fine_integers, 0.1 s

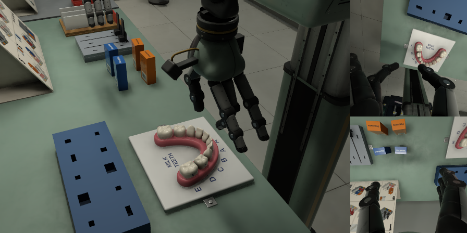R 441 -300 271, 0 0 -100, 0 100 0, 126, tips 0 -75 145, 23 74 147, 0 74 147, -23 74 147. L 369 175 238, 0 -1 -100, 15 -99 1, 41, tips 0 30 145, 23 -102 129, 0 -29 146, -23 -102 129. Base. Camera 633 580 599, -35 -71 -61, -90 44 0
44149,-29962,27118,-12,-31398,-7,12610,0,-7532,14508,2303,7366,14673,0,7365,14673,-2303,7365,14673,36917,17536,23764,31238,2329,-61,4077,0,2983,14476,2303,-10237,12940,0,-2864,14624,-2303,-10212,12936,0,0,0

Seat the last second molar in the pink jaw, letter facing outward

44183,-29984,27118,-11,-31389,-15,12610,0,-7528,14510,2303,7360,14675,0,7360,14675,-2303,7360,14675,36921,18041,24284,31289,2328,-138,4123,0,3017,14468,2303,-10244,12976,0,-2903,14617,-2303,-10254,12924,20,-10,-2
